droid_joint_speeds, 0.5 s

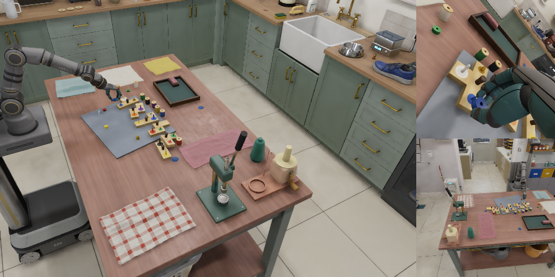R joints 8 14 -7 105 21 25 -28, 539 -85 76, 0 0 -100, 100 -3 0, 14, tips 13 27 104, 20 54 105, 6 53 105. Torso joints 522. Base. Camera 243 -1625 1084, 39 65 -65, 88 -48 4

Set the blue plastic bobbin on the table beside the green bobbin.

[-0.43, 0.54, -0.13, -0.77, -0.30, 0.20, 0.65, 1.00, -0.002, 0.003, 0.000, 0.000, 0.000, 0.000, 0.000, 0.000, 0.000, 0.000, 0.000, 0.000, 0.000]
